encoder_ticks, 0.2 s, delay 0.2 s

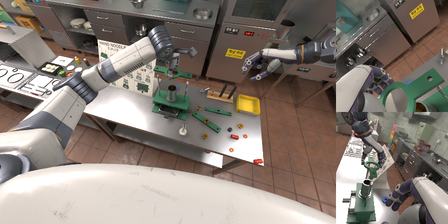R joints 68 61 -61 86 125 -65 -34, 565 -250 1144, -15 42 -90, 59 76 26, 26, tips 15 26 124, 24 67 125, 7 67 125, -10 40 66, -21 39 60. L joints 64 26 -61 97 39 -85 50, 618 65 1074, 0 1 -100, -99 14 0, 73, tips 15 -4 125, 21 -92 125, 4 -92 125, -12 -87 121, -28 -89 109. Torso joints 804. Base. Head 9 58. Camera 119 10 1501, 52 8 -85, 16 -99 0
2819,2741,1353,3022,3467,1308,1664,26,15,26,124,24,67,125,7,67,125,-10,40,66,-21,39,60,2775,2338,1355,3154,2486,1076,2615,73,15,-4,125,21,-92,125,4,-92,125,-12,-87,121,-28,-89,109,804,0,0,2048,2150,2707

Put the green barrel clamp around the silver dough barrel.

2818,2742,1353,3022,3467,1308,1663,27,15,26,124,24,67,125,7,67,125,-10,40,65,-21,39,60,2767,2337,1351,3153,2477,1083,2619,58,14,-18,125,20,-82,126,5,-87,125,-12,-87,121,-27,-88,109,804,0,0,2048,2149,2707
